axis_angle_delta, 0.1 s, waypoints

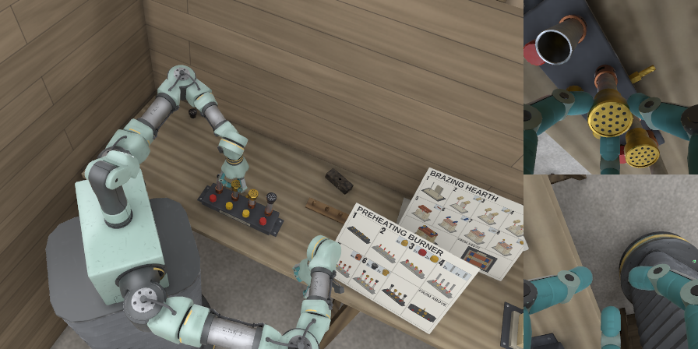R 515 -220 990, -1 0 -100, -100 1 1, 36, tips 0 -26 146, 23 13 146, -23 13 147. L 423 212 984, 9 -3 -100, 71 70 4, 33, tips 0 24 146, 23 -12 146, -20 -12 146. Base. Camera 97 -568 2232, 28 51 -81, 93 -35 10

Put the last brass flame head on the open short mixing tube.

right position: 0.0 0.0 0.0; rotation: 0.48 -0.84 0.24 0.2; gripper: 3.6; thumb: 0.0 0.0 0.0; index: 0.0 0.0 0.0; middle: 0.0 0.0 0.0
left position: 0.0 -0.1 -1.0; rotation: 0.72 -0.69 -0.09 0.5; gripper: 1.8; thumb: 0.0 -0.8 -0.3; index: -1.0 0.7 -0.5; middle: 0.8 0.5 -0.4
base: 0.0 0.0 0.0
